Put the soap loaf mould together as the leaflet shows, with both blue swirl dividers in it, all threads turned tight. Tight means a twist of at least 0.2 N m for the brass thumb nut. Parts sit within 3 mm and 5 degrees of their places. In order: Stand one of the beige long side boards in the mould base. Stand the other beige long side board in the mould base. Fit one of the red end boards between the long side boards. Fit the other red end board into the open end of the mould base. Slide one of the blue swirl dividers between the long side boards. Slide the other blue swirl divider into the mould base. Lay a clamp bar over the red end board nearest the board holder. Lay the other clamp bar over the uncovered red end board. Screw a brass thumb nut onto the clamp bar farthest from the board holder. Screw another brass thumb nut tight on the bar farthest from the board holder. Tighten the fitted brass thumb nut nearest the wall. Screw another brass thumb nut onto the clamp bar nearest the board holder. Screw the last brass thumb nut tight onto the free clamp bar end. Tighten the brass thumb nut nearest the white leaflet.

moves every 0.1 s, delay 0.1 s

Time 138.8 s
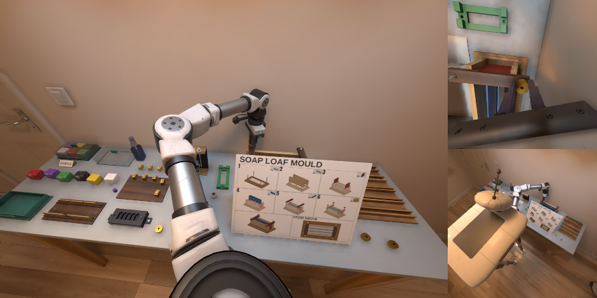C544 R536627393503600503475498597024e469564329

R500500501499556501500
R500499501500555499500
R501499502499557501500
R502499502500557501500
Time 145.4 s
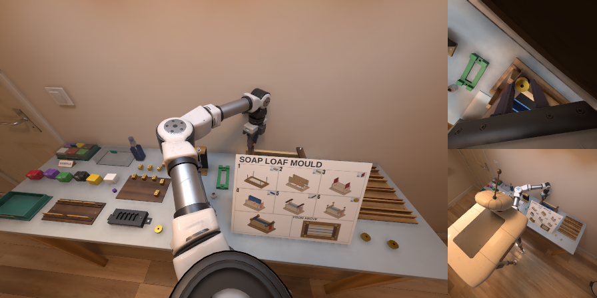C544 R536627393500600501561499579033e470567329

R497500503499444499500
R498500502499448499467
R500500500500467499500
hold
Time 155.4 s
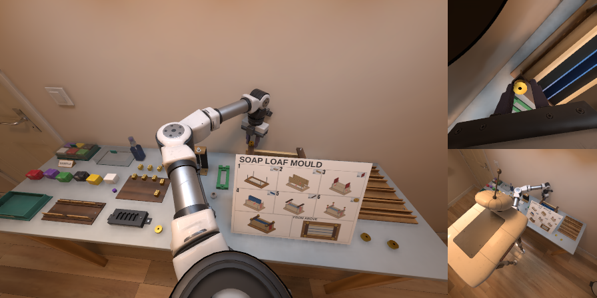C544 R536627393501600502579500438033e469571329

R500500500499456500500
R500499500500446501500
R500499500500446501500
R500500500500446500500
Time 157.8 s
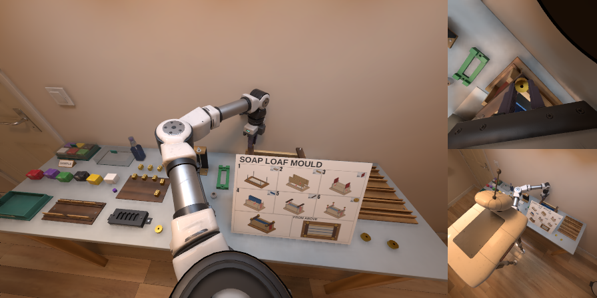C544 R536627392501600501568499573024e470568329

R501500502500556501500
R502500501501556500500
R502500500501556500500
R503500500500556500500
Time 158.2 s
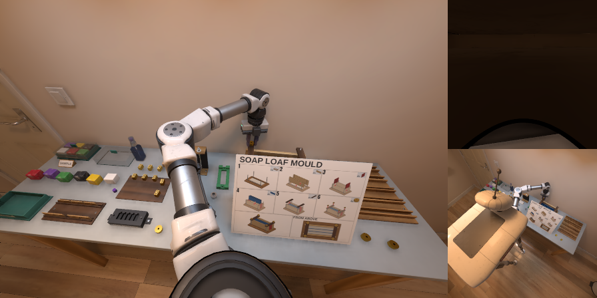C544 R535627393501600500600499503024e470570329

R504500500500553500510
R504500500500535500509
hold
hold
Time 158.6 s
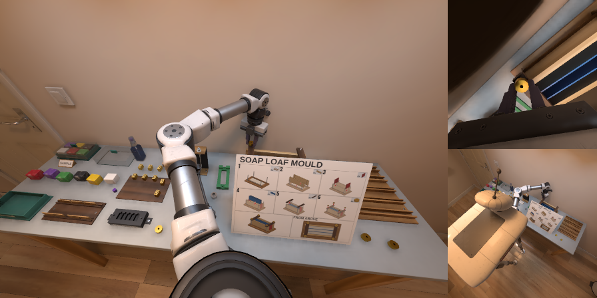C544 R535627393501600501580500441032e470571330

R501500500500497500500
R502500499500479499500
R501500499500459500500
R501500499500448500500
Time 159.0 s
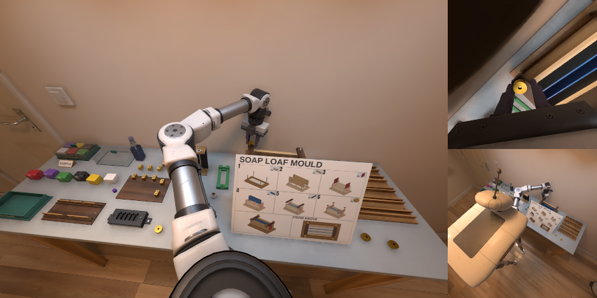C544 R535627393500600501586500448034e470571330

R501500500500446500500
R500500500500446500500
R500500500500445500500
R500500500500445500500
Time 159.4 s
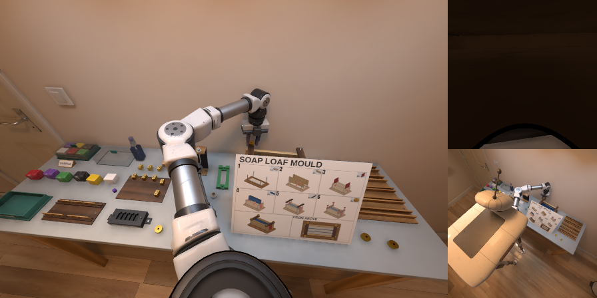C544 R536627393500600500598499521033e470569330

R500500500500446500500
R500500500501446500500
R498500501501445500500
R497500502500444499500
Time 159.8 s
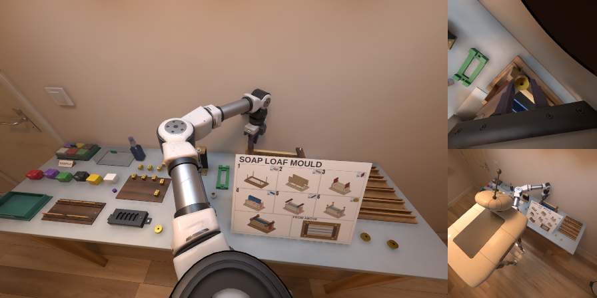C544 R536627392500600501554499584033e470567330

R497500501499448499466
R498500499499467500500
R499500499499487500500
hold
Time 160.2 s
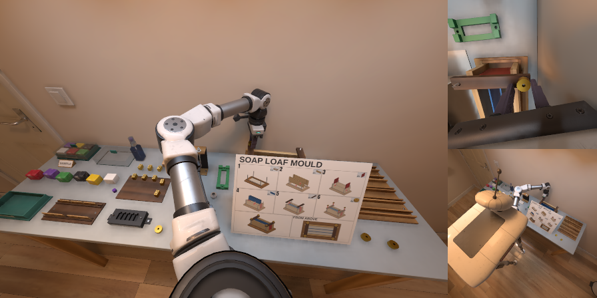C544 R536627393501600502494499600034e470565329

hold
hold
R499500500499503500500
R499500500499521500500
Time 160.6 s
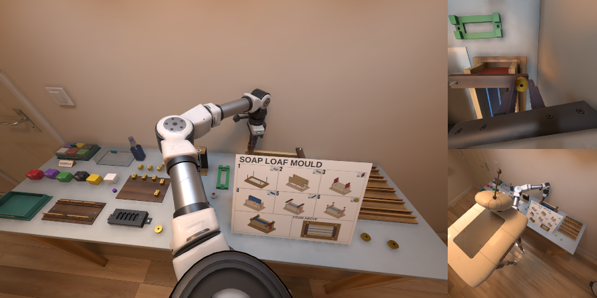C544 R536627393501600502489498599024e470565329

R499500500499541500500
R499500501499553500500
R499500502499556500500
R499501502500556500500
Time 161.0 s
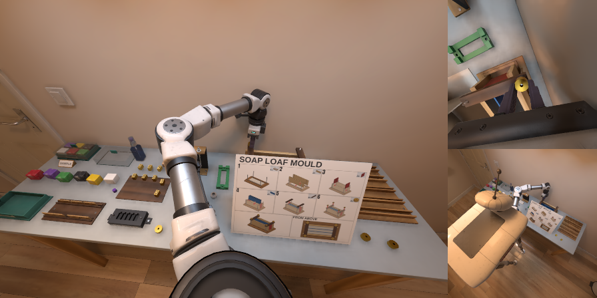C544 R536627392501600501535499593024e470567329

R499501502500556501500
R500501502500556501500
R501501503500556501500
R501501502500556500500
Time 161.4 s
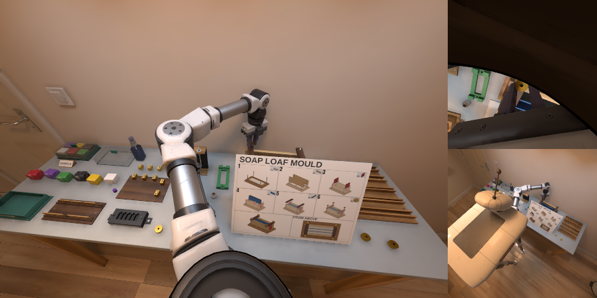C544 R535627392501600501591499541024e470569329

R502501501500556500500
R503501501500556500500
R504501500500553500510
R505501500500535499509
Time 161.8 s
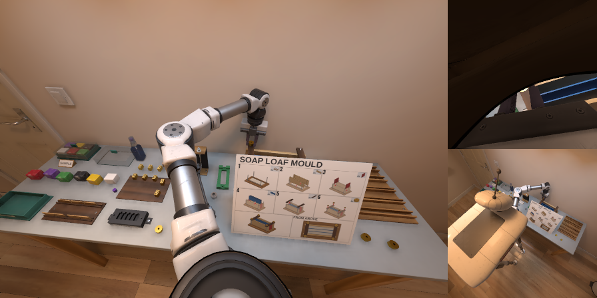C544 R535627393500600501594500465024e470570330

R506501499500515499500
hold
hold
hold
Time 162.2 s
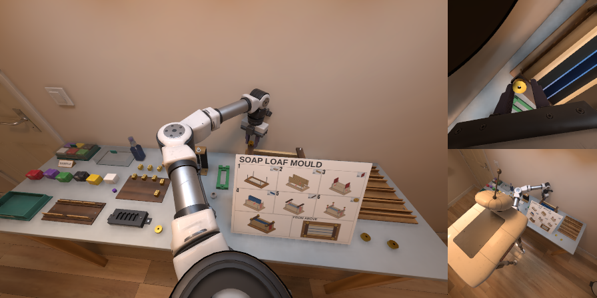C544 R535627393500600501579500439035e470571330

hold
hold
R502500499
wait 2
R502500499500479500500
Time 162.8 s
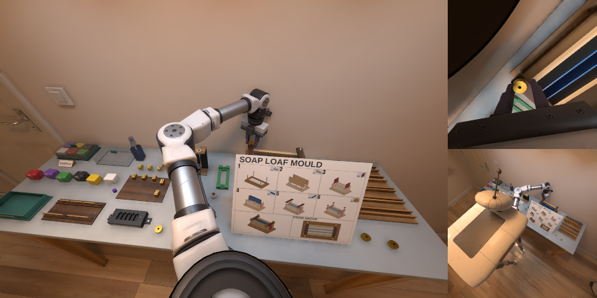C544 R535627393500600501579500439034e470571330

R503500499500457499500
R502500498500447499500
R502500498500446499500
R501500499500445500500
